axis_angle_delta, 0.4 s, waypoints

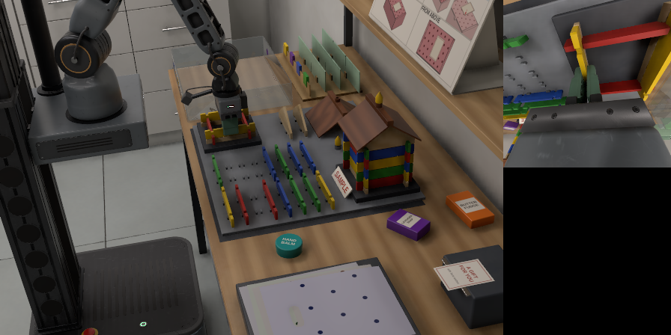R 389 -108 55, 0 0 -100, -2 100 0, 5. Base. Camera 224 -1614 890, 12 84 -53, 98 -18 -7

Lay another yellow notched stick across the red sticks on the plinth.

position: 0.0 0.0 -0.1; rotation: 0.21 -0.62 -0.76 0.6; gripper: 2.2
base: 0.0 0.0 0.0
